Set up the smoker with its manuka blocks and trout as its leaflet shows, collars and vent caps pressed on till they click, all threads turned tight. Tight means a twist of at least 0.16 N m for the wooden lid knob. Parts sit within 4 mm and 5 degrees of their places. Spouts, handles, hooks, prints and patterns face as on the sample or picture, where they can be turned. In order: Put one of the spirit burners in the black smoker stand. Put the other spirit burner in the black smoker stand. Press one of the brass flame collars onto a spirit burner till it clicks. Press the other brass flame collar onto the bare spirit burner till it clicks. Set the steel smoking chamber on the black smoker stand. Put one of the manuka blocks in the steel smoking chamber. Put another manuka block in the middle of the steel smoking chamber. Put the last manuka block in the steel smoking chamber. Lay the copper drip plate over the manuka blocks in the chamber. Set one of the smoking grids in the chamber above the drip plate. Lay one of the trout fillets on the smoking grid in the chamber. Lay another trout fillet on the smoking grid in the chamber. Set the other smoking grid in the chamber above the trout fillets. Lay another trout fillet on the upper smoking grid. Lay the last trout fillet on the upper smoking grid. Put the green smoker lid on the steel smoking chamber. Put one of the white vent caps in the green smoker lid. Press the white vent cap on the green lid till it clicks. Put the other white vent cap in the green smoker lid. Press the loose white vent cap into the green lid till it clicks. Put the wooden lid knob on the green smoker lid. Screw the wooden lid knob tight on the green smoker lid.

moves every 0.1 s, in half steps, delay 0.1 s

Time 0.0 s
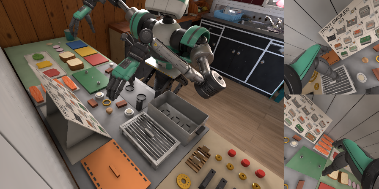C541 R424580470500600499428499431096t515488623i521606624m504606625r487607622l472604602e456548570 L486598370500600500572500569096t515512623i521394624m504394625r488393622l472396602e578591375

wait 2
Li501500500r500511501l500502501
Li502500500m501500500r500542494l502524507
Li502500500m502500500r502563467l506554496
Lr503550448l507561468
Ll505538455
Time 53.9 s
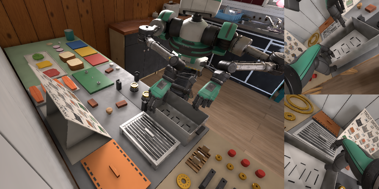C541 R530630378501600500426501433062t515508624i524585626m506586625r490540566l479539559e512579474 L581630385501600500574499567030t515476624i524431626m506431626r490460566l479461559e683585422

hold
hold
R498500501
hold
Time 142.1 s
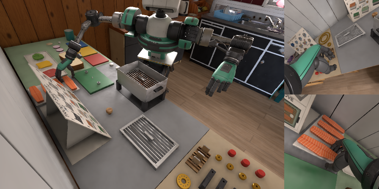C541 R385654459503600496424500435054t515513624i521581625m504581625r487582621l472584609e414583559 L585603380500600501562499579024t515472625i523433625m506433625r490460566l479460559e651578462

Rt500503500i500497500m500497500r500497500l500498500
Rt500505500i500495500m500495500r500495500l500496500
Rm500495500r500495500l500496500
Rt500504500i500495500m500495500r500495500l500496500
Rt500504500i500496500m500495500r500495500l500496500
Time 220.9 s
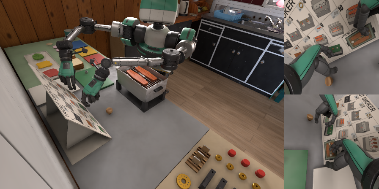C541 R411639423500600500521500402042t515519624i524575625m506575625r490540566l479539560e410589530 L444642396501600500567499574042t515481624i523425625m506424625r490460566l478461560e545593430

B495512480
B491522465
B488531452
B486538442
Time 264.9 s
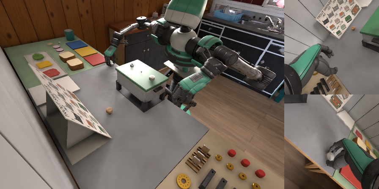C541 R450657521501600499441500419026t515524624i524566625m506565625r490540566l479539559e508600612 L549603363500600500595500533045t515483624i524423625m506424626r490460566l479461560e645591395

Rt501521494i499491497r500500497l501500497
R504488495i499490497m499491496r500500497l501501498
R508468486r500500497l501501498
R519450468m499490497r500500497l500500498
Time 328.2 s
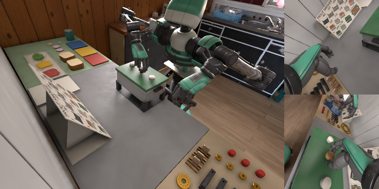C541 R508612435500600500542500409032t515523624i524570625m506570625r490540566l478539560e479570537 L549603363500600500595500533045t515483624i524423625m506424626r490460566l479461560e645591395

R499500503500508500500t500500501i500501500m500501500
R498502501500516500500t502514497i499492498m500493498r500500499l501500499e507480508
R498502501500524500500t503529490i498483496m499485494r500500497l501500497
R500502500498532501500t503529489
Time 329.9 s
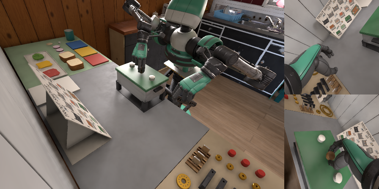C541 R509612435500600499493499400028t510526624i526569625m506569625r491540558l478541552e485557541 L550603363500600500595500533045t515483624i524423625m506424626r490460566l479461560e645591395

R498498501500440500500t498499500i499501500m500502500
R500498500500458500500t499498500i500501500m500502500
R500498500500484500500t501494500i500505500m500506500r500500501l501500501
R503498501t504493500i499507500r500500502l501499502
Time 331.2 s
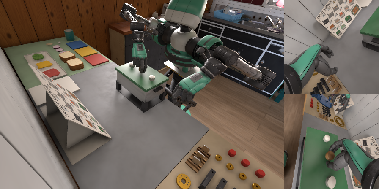C541 R508612435500600500520500402035t515522624i524571625m506571625r490540566l478539560e481564540 L549603363500600500595500533045t515483624i524423625m506424626r490460566l479461560e645591395

R500500500500506500500t500503500i500495500m500496500
R501500502500506500500t500503501i499500500m500496500
R501500502500508500500m500496500e506486503
R499502503500516500500t501507499i499495499m500497499r500501499
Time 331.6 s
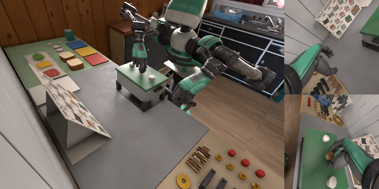C541 R508612435500600500515500401031t515523625i524570625m506569625r490540566l478539560e482563540 L549603363500600500595500533045t515483624i524423625m506424626r490460566l479461560e645591395

R500502500500524500500t502522493i499485496m500490495r500501498l501501498
R500502500500532500500t504531488i498481494m500485493r500500497
R501502502500540500500t505532487i497481494m499484493r500500497l501501497
R498502501501558502500t507534486i497481494m499484494r500500497e536446491
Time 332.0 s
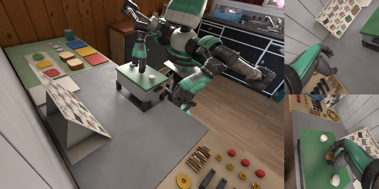C541 R508612435501600500494500400026t511526623i525568625m506567624r490540563l479540557e485557540 L549603363500600500595500533045t515483624i524423625m506424626r490460566l479461560e645591395

R498502501501572502500t510538483i497479493m499482492r500500497l500500498
R498502501500552500500t512538482i496478492m500482492r500500497l500500498
R498502501500522500500l500500498
Rt517538483m499482492r500501497l500501498
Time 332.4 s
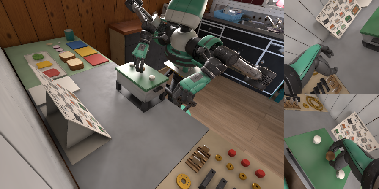C541 R508612435500600499461500408023t505528622i526566625m506566624r490540560l478540555e491549538 L550603363500600500595500533045t515483624i524423625m506424626r490460566l479461560e645591395

hold
Rt519538482r500501498l500501498
Rm500485494r500501498l500501498
R502502499500500500500t514530489i496483495m500490496
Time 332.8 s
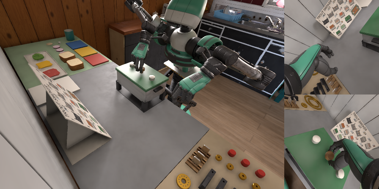C541 R508612435500600499461499408023t509528623i525567625m505563623r490542557l478542552e491549538 L549603363500600500595500533045t515483624i524423625m506424626r490460566l479461560e645591395

R503500498500488500500t504511498i499494499m500497499r500500501l500500501
R503498498502472499500t499499500i500499500m500501500
R503498498502452499500t499499500i500500499m500502500e473534513
R502498499500440500500t498499499i500501499m500503500
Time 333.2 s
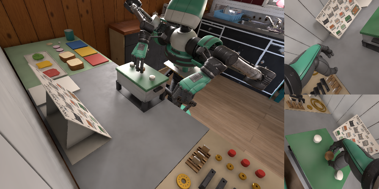C541 R508612435500600500484500401027t508525623i525569625m505565623r490541558l478541553e488553540 L549603363500600500595500533045t515483624i524423625m506424626r490460566l479461560e645592395

R503498501499458498500t499499500i500502500m500503500
R500498500499484498500t501494500i500505501m500506501r500499501l500499501
Rt504493500i499507500m501508501r500500502l500500502
Rt505495501i499504500m501506501r500500502l501498503
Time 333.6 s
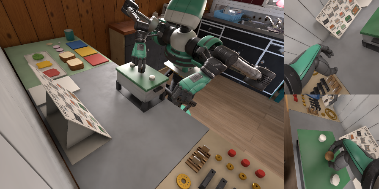C541 R508612435500600500498500400038t509520623i525574625m505571624r490541559l478541554e484558540 L549603363500600500595500533045t515483624i524423625m506424626r490460566l479461560e645592395

Rt505499501i499501500m501503501r500500502l501498503
Rr500500502l500500502
Rr500500502l500500502
Rt501500500r500500502
R501498502t501503500i500497500m500497500r500499504l501499503
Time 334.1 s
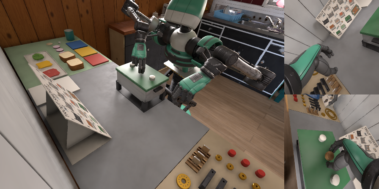C541 R508612435501600500497500400041t514519624i524575625m506574625r490541563l478540558e484558540 L549603363500600500595500533045t515483624i524423625m506424626r490460566l479461560e645592395

R502498503500502500500t501505500i500495500m500495500
R504500502500504500500i500495500m500495500
R504500502500506500500t500504500i500495500m500495500
R501500502500506500500t500504500i500498500m500495500
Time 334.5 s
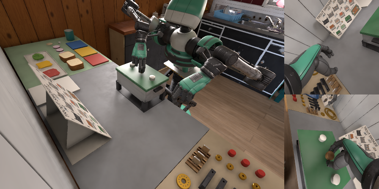C541 R509612435501600500495500400032t515523624i524570626m506569625r490540566l479539560e485557541 L549603363500600500595500533045t515483624i524423625m506424626r490460566l479461560e645592395

R501500502500506500500t500501500i499500500m501500500
R500500500500508500500t502515496i499492498m500493497r500500499l500500498
R500500500500516500500t503531489i498483495m499485493r500500497
R500502500500524500500t505542481i497477492m499479490l501500497e518474495
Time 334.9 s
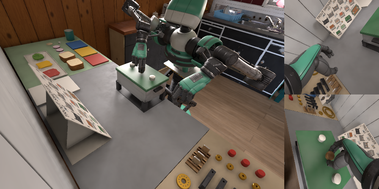C541 R509612435501600500488500401027t514526624i524569625m506568625r490540565l479539559e486556541 L549603363500600500595500533045t515483624i524423625m506424626r490460566l479461560e645592395

R500502500500532500500m499480491r500500497l501501497
R500502500501540502500t507541481i497477492m499480491r500500497
R498504501501558502500r500500497l501500498
R498502501500572500500t512540481m499479491r500500497l500500498e552450466
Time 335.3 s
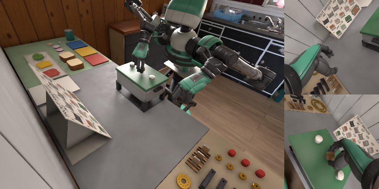C541 R509612435501600499453500412024t506528623i527565625m506567624r490540560l479540555e492548538 L549603363500600500595500533045t515483624i524423625m506424626r490460566l479461560e645591395

R498502501500552500500
R498502501501522502500t518540481i493481493r500501497l500500498
hold
Rt522540481i494481492m500479491l500501498
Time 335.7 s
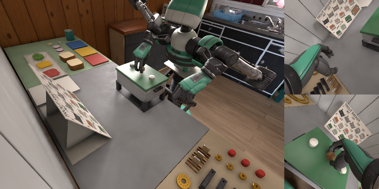C541 R509612435500600499440499420023t504528622i525566625m505566624r491540558l479540553e497544535 L550603363500600500595500533045t515483624i524423625m506424626r490460566l479461560e645591395

hold
R500502500t522541480i496479492m501481492r499501499
Rt517532488i496483495m501487495
Rt505511498i498494499m500496499r500501500
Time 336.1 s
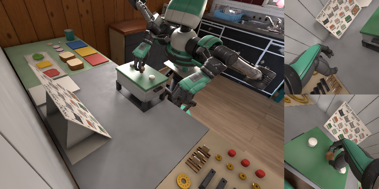C541 R508612435500600499440499420022t509528623i526567625m505562623r490541557l478541552e496544535 L549603363500600500595500533045t515483624i524423625m506424626r490460566l479461560e645591395

Rt496500500i500499500m499503501r501499501
Rt496499500i500500499m499504501
Rt498499499i500501499m500505500
Rt500498499i500502500m500504500
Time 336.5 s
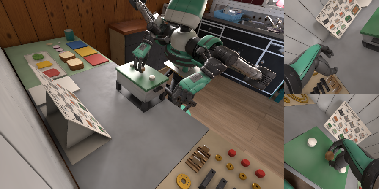C541 R508612435500600500439500421027t505525623i526569625m504566624r491540558l478541552e497544534 L549603363500600500595500533045t515483624i524423625m506424626r490460566l479461560e645591395

Rt502494499i500505500m500507500r500500501l500499501
Rt506487501i499511500m501512501r499500503
Rt507485501i499515500m501516501r499499504l500499505
Rt506489502i499510501m502512501r499501505
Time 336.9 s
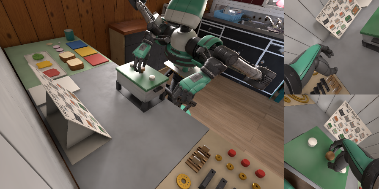C541 R509612435500600500439500421055t511512624i525582625m505581625r490540561l478539555e497544534 L549603363500600500595500533045t515483624i524423625m506424626r490460566l479461560e645591395

Rt504495501m501505501r500501504
Ri499500500m501501500r500501503l501500502
R500496500r500500502
R499480503r500500502l500500502
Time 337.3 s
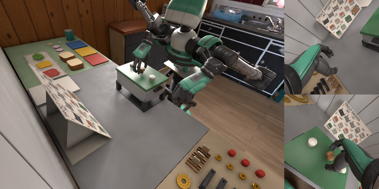C541 R509612435500600500439500420060t514509624i524584625m506584625r490541565l479539558e497544534 L549603363500600500595500533045t515483624i524423625m506424626r490460566l479461560e645591395

R499460510500502500500l500500502
R495452535500510500500t501501500e496496537
R490452563500518500500e486504556
R486460584500524500500e474516568
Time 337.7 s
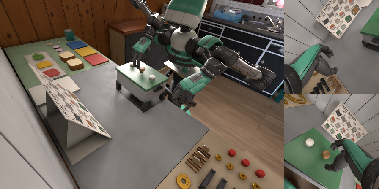C541 R507603442500600499434500425060t515509624i524584625m506584625r490541566l479539560e496543541 L550603363500600500595500533045t515483624i524423625m506424626r490460566l479461560e645592395

R484466592502526499500e471524570
R482470593502526499500e477524568
R484474588502524499500e484524565
R489478569502520499500e486522547
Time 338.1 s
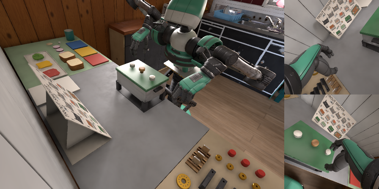C541 R504597460501600499422500438059t515509624i524584625m506584625r490541566l479539560e491548556 L549603363500600500595500533045t515483624i524423625m506424626r490460566l479461560e645592395

R491486549503514501500e490516531
R495492524503508501500
R498498508
hold
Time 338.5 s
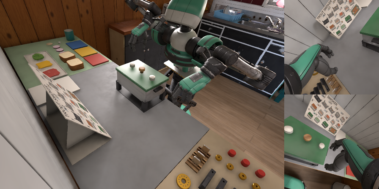C541 R503595467501600500418500443059t515509624i524584625m506584625r490541566l479539560e490550560 L549603363500600500595500533045t515483624i524423625m506424626r490460566l479461560e645591395

R500500500500500500500
hold
hold
hold
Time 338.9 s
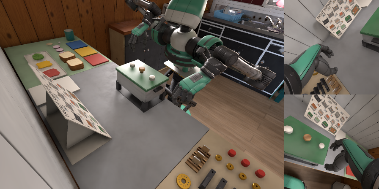C541 R503595467501600500418500443059t515509624i524584625m506584625r490541566l479539560e489550560 L549603363500600500595500533045t515483624i524423625m506424626r490460566l479461560e645591395

hold
hold
hold
hold
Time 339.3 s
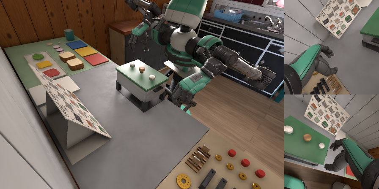C541 R503595467501600500418500443059t515509624i524584625m506584625r490541566l479539560e490550560 L549603363500600500595500533045t515483624i524423625m506424626r490460566l479461560e645591395

done
